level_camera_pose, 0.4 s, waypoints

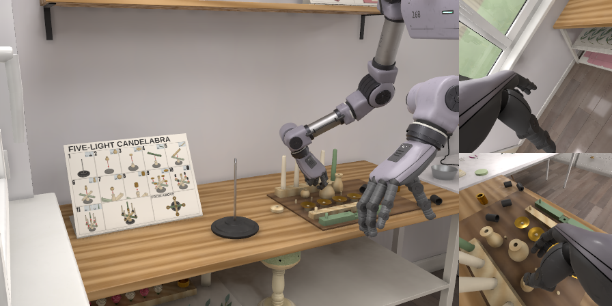R 318 533 1599, 7 83 56, 74 33 -58, 41, tips 15 19 124, 23 75 126, 5 75 125, -11 40 65, -27 37 59. L 295 315 731, 18 97 -14, 98 -16 13, 96, tips 15 12 123, 26 -105 124, 5 -106 125, -16 -106 122, -40 -102 103. Base. Camera 618, 0 26 97, 100 0 0
R579633650507583556574533442041t500500500i500500500m500500500r500500500l500500500 L574579433518597486598484513096t500500500i500500500m500500500r500500500l500500500 B500500500

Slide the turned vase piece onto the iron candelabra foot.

R583633649509585552580525445052t500493500i501507499m500507500r500500501l500500501
